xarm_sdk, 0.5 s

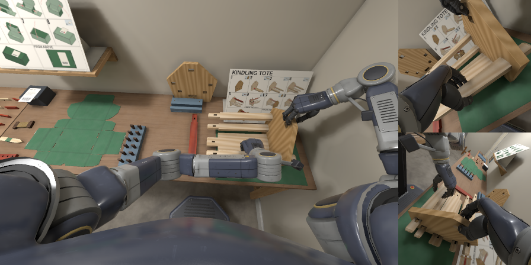R 445 -344 1128, 0 3 -100, 4 100 3, 12, tips 15 32 124, 25 59 125, 7 59 125, -10 42 56, -22 42 51. L 340 -210 1010, 0 -5 -100, -100 8 -1, 30, tips 16 -24 124, 20 -69 126, 3 -69 125, -12 -67 122, -28 -64 110. Base. Head 4 60. Camera 98 4 1605, 50 3 -87, 6 -100 0
right.set_servo_cartesian([445.5, -343.7, 1128.2, 178.1, 0.1, 177.6])
right.set_gripper_position(104)
right.move_thumb(15.3, 32.3, 124.1)
right.move_index(25.4, 58.7, 124.9)
right.move_middle(7.1, 59.5, 124.8)
right.move_ring(-9.8, 42.4, 55.8)
right.move_little(-21.7, 41.5, 51.2)
left.set_servo_cartesian([339.7, -210.2, 1009.7, -179.6, -2.8, -94.5])
left.set_gripper_position(269)
left.move_thumb(16.2, -23.5, 124.4)
left.move_index(20.3, -69.3, 126.2)
left.move_middle(3.4, -68.5, 125.2)
left.move_ring(-12.3, -67.5, 121.8)
left.move_little(-27.8, -64.2, 109.5)
base.move(0.0, 0.0, 0.0)
head.move(3.5, 60.1)

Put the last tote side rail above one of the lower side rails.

right.set_servo_cartesian([445.5, -345.2, 1121.4, 178.3, -0.3, 177.6])
right.set_gripper_position(4)
right.move_thumb(19.2, 63.5, 110.9)
right.move_index(20.9, 43.2, 118.5)
right.move_middle(5.4, 45.4, 117.3)
right.move_ring(-9.9, 42.6, 55.5)
right.move_little(-21.2, 41.1, 51.6)
left.set_servo_cartesian([340.0, -211.4, 1009.6, -179.7, -2.8, -94.6])
left.set_gripper_position(378)
left.move_thumb(15.8, -16.0, 124.5)
left.move_index(20.3, -76.9, 125.7)
left.move_middle(3.4, -76.4, 125.3)
left.move_ring(-12.3, -75.8, 121.9)
left.move_little(-27.9, -74.6, 109.6)
head.move(3.3, 60.0)
